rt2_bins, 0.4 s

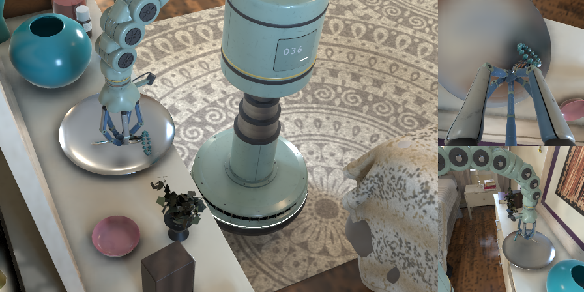R 226 -546 40, 2 0 -100, 74 -67 2, 0, tips 0 -3 190, -10 3 180, 2 3 189, -6 8 193, -9 -3 193. Camera 1287 -854 1275, -58 32 -75, 42 90 6

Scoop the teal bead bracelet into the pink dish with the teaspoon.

0 128 129 127 128 128 128 255 128 133 125 135 125 131 126 126 127 133 121 124 131 129 126
